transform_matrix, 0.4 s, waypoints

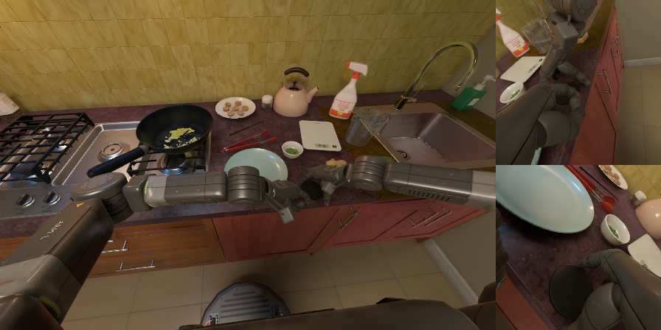R 406 -291 16, -3 -1 -100, 94 34 -3, 96, tips 15 -12 123, 24 106 124, 6 107 125, -10 40 66, -21 39 59. L 301 -160 76, -16 -22 -96, -56 82 -9, 0, tips 33 -78 95, 29 -110 121, 6 -40 64, -10 -38 59, -22 -38 54. Base. Head -6 48. Camera 71 -11 559, 66 -7 -75, -10 -99 0
right matrix: -0.337 0.941 -0.030 0.406 0.941 0.337 -0.007 -0.291 0.004 -0.031 -1.000 0.016; gripper: 0.096; thumb: 0.015 -0.012 0.123; index: 0.024 0.106 0.124; middle: 0.006 0.107 0.125; ring: -0.010 0.040 0.066; little: -0.021 0.039 0.059
left matrix: -0.809 -0.565 -0.165 0.301 -0.529 0.821 -0.216 -0.160 0.257 -0.087 -0.962 0.076; gripper: 0.000; thumb: 0.033 -0.078 0.095; index: 0.029 -0.110 0.121; middle: 0.006 -0.040 0.064; ring: -0.010 -0.038 0.059; little: -0.022 -0.038 0.054
base: 0.000 0.000 0.000
head: -0.104 0.838

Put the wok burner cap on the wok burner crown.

right matrix: -0.338 0.940 -0.033 0.380 0.941 0.338 -0.007 -0.300 0.005 -0.033 -0.999 0.016; middle: 0.006 0.106 0.125; little: -0.021 0.040 0.060
left matrix: -0.809 -0.565 -0.164 0.306 -0.529 0.821 -0.216 -0.178 0.257 -0.087 -0.963 0.061; index: 0.029 -0.109 0.122; ring: -0.010 -0.037 0.059; little: -0.022 -0.037 0.054
